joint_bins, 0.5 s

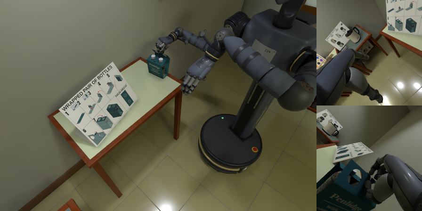R joints -16 23 63 99 98 -69 -76, 374 -567 168, 71 2 -70, 67 29 69, 7, tips 18 32 106, 18 63 108, 6 44 74, -10 40 66, -21 39 59. L joints 106 16 -81 102 70 -97 84, 509 -24 382, 0 0 -100, -100 0 0, 96, tips 15 12 123, 21 -106 124, 4 -106 125, -13 -107 122, -28 -104 102. Torso joints 732. Base. Camera 928 425 981, -29 -56 -78, -86 51 -5

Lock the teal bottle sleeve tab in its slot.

110 153 114 147 86 130 171 20 128 128 128 128 128 128 128 128 128 128 128 128 128 128 128 128 128 128 128 128 128 128 255 128 128 128 128 128 128 128 128 128 128 128 128 128 128 128 128 128 128 128
